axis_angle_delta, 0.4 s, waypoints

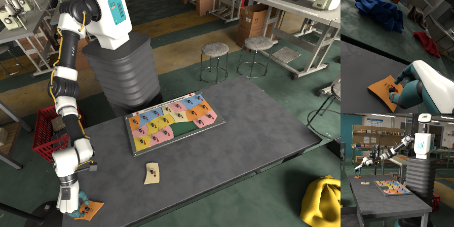R 339 -728 33, 0 0 -100, 50 -87 0, 11, tips 15 28 125, 15 65 126, 6 43 74, -10 40 66, -22 39 59. Base. Camera 808 -686 737, -43 55 -72, 86 50 -13

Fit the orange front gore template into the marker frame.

position: 0.0 0.0 -1.0; rotation: 0.66 0.73 -0.17 0.1; gripper: 0.0; thumb: 0.0 0.8 0.0; index: 0.1 -1.1 0.0; middle: 0.0 0.0 0.0; ring: 0.0 0.0 0.0; little: 0.0 0.0 -0.1
